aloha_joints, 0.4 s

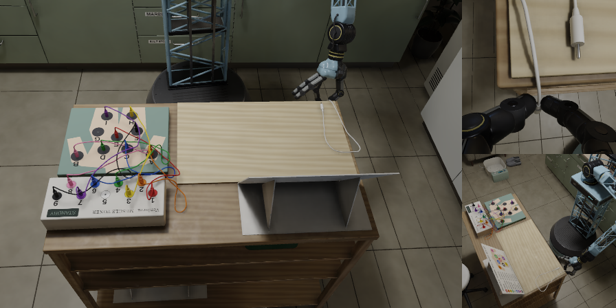R joints -79 79 -39 97 44 12 129, 601 435 762, 46 -19 -87, -24 -97 8, 4, tips 0 -15 176, 30 125 157, 0 12 178, -30 125 156. Torso joints 655. Base. Camera 1691 -246 1970, -58 16 -80, 19 98 6
[-1.385, 1.376, -0.679, 1.689, 0.766, 0.213, 2.255, 0.02, 0.000, -0.015, 0.176, 0.030, 0.125, 0.157, 0.000, 0.012, 0.178, -0.030, 0.125, 0.156, 0.655, 0.000, 0.000, 0.000]

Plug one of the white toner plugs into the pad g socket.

[-1.385, 1.375, -0.678, 1.689, 0.766, 0.213, 2.255, 0.00, 0.000, -0.008, 0.173, 0.030, 0.118, 0.163, 0.000, -0.001, 0.174, -0.030, 0.118, 0.162, 0.655, 0.000, 0.000, 0.000]
